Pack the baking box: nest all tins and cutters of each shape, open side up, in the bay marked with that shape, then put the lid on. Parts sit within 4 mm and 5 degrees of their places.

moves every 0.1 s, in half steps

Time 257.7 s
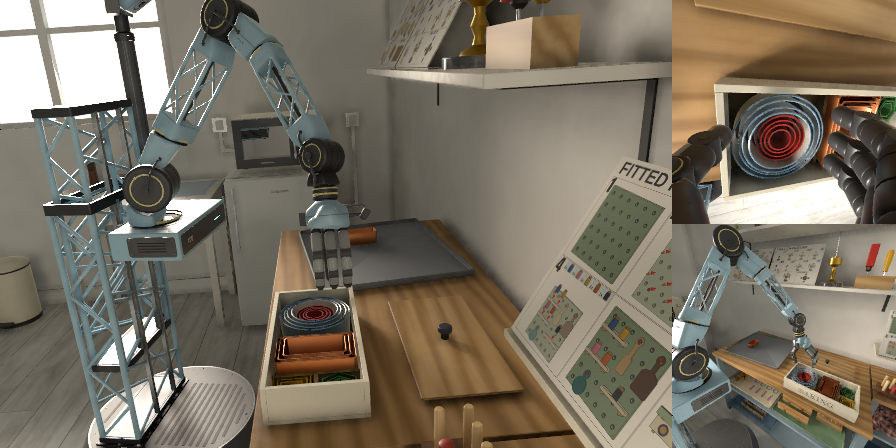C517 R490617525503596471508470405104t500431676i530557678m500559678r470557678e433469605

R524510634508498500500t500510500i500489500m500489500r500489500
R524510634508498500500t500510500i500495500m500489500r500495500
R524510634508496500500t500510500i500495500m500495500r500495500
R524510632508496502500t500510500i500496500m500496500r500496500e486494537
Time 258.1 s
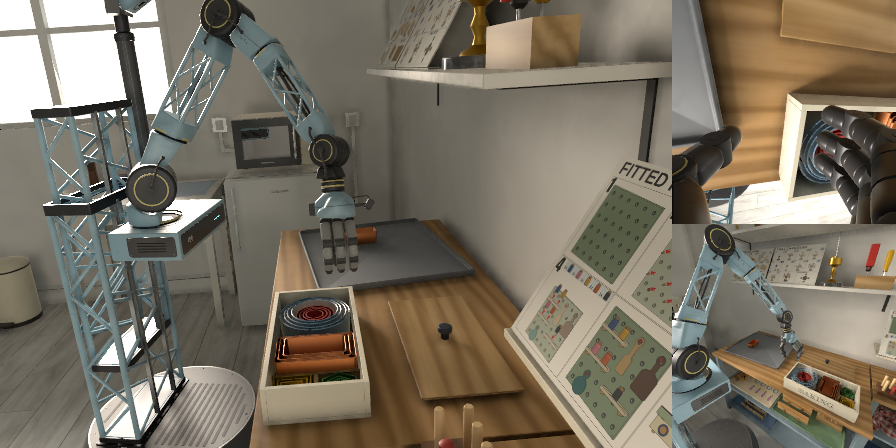C517 R495619552503597475509475404081t500442676i530548678m500547678r470548678e429468617

R522510632508498502500t500510500e483492519
R522510632508498500500t500501500i500499500r500499500e484492505
R524510632508498500500t500504500i500496500m500496500r500496500e488494501
R524508634510498501500t500502500i500499500m500499500r500499500e494496500
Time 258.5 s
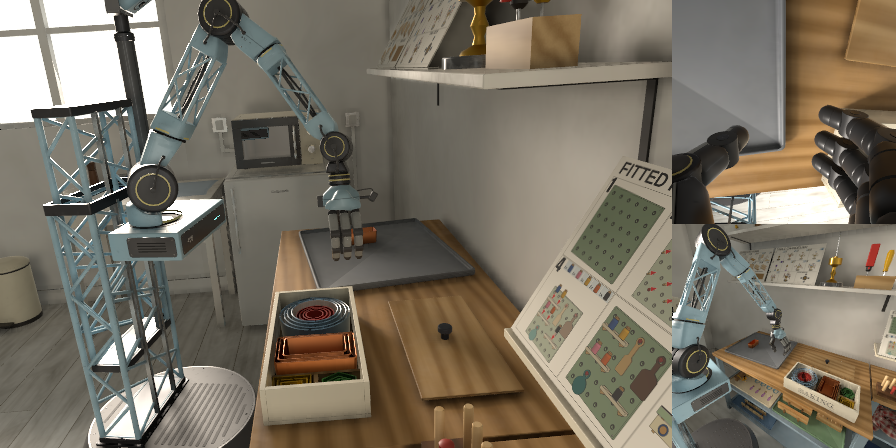C517 R499622579502598479511479403073t500449676i530545678m500544678r470545678e426466620

R524508634510498501500t500501500e500500502
R524508632508496500500t500506499i500498500m500498500r500498500e506504504
R524510632508496500500t500501500i500501500m500501500r500501500e512508509
R524510632508498500500t500502500i500499500m500501500r500499500e515512513
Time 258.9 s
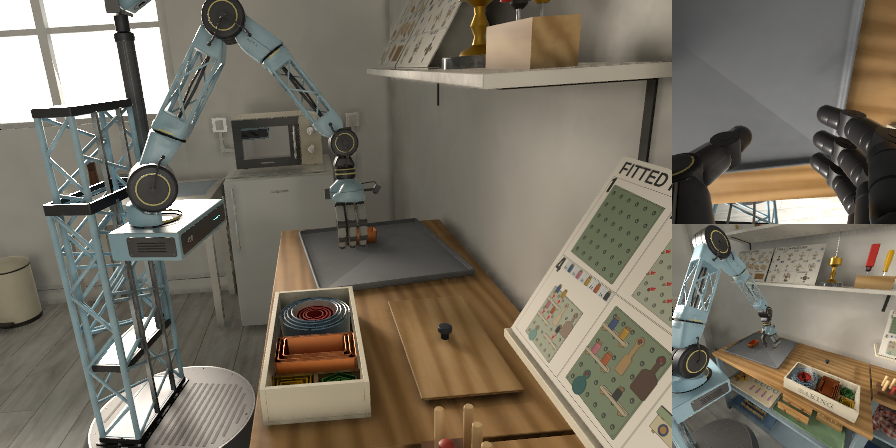C517 R503623607502599484513484402067t500453676i530543678m500543678r470543678e427467623

R524510634508498500500i500501500r500501500e519514511
R524510634508498500500e523518511
R524510632510496501500e527520514
R524510632510496501500e529524516
